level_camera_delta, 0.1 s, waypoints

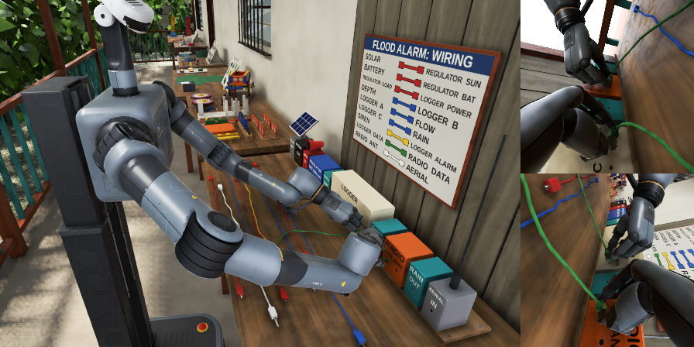R 317 617 701, 64 75 16, -5 -17 98, 2, tips 16 33 123, 24 58 125, 6 45 64, -14 43 56. L 283 617 830, 65 75 14, -44 22 87, 2, tips 16 -33 123, 25 -59 125, 6 -45 63, -14 -43 56. Base. Camera 1499, 0 45 89, 100 1 0

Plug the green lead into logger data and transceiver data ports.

R504500501501501501498t504527489i498476488m500500501r500500501 L503502502499499500498t504475490i498524488m500500500r500501501 B501500500
